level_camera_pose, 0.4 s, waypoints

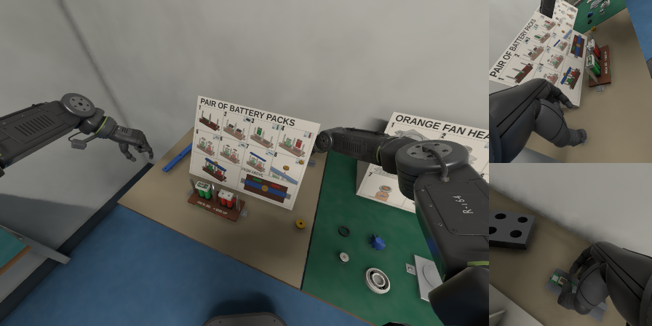R 232 576 569, -42 91 -3, 28 17 94, 8, tips 14 25 90, 15 54 92, 6 36 62, -9 34 56, -18 33 50. L -331 443 430, 0 100 0, -98 0 -21, 25, tips 13 -14 104, 13 -66 105, 5 -37 62, -9 -33 55, -18 -33 50. Base. Camera 599, 0 74 68, 100 0 0
R558644392458591497528517594008t500500500i500500500m500500500r500500500l500500500 L417611358500600500402500479025t500500500i500500500m500500500r500500500l500500500 B500500500

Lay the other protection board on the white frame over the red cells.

R557646392459591499529515595007t500501500i500498500 Lm499500500l500500499
